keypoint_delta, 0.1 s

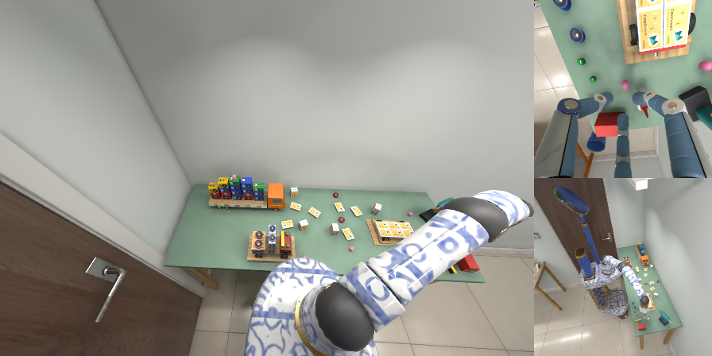R 725 710 278, -1 100 -1, 67 1 74, 32, tips 0 -25 146, 20 12 146, -21 12 146. Base. Camera 800, 0 75 66, 100 0 0

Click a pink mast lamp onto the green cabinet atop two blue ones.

R500512502505501505499500498t500500500i500500500m500500500 B500500500
